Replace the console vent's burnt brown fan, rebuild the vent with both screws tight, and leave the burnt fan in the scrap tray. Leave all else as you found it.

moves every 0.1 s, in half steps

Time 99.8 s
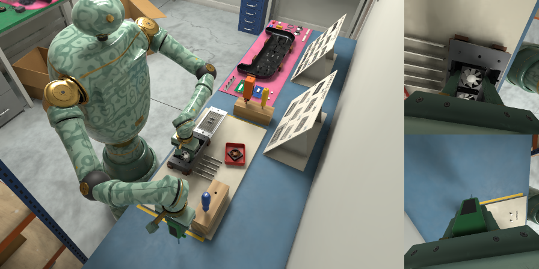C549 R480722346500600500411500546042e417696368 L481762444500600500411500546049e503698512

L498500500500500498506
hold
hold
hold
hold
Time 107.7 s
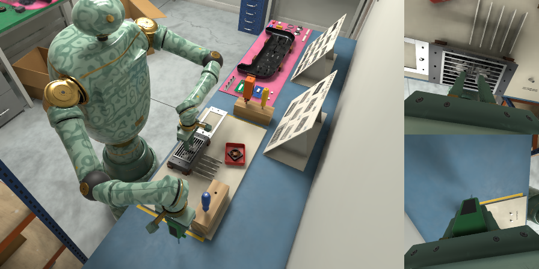C549 R480722346500600500411500546042e417696368 L485751451500600500454500411029e510686519

L498500500492500492500
L498502500496500496500
L498504502
L498502506
L498500508
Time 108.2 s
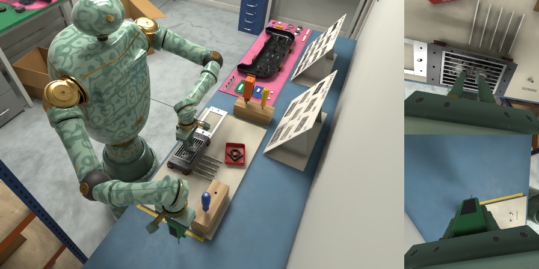C549 R480722346500600500411500546042e417696368 L485752452503600496454498411029e510687520

L498502504504500504500
L498506502506500506500
L500506500506500504500
L500506500504500502500
L500508500
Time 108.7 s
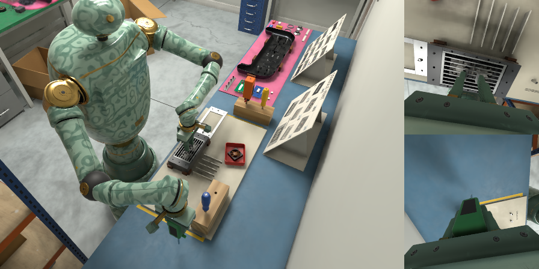C549 R480722346500600500411500546042e417696368 L485753452501600500454500411029e510687519

L498510500
L500510500
L500510500
L498510500
L498508500
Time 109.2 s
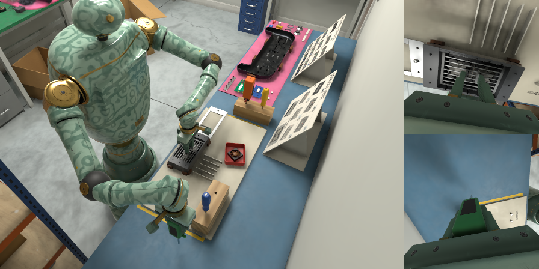C549 R480722346500600500411500546042e417696368 L485757452500600500454500411029e509689519

L500506502
hold
hold
hold
L500502502502500500510
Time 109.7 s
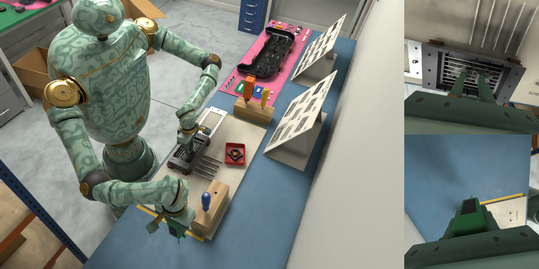C549 R480722346500600500411500546042e417696368 L485757452501600500454500411031e509690519

L500502502502500500509
L498500500
hold
L498496500
L500490502
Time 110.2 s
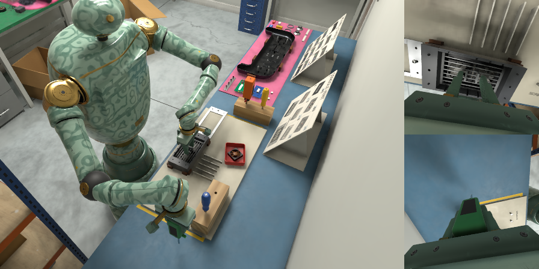C549 R480722346500600500411500546042e417696368 L485757452501600501454501411038e509690518

L500482502
L500476502
L507472488500500500474
L520472463
L533478440
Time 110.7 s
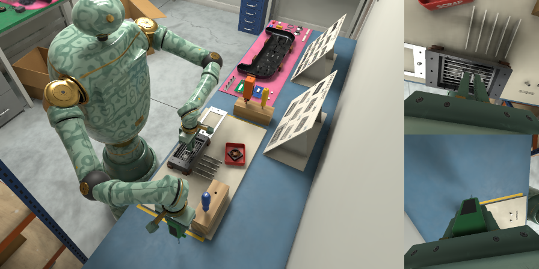C549 R480722346500600500411500546042e417696368 L488751446501600501454501411012e509686516

L538490432
L542496428498500500500
L544498428
L542498428498500500500
L542502426
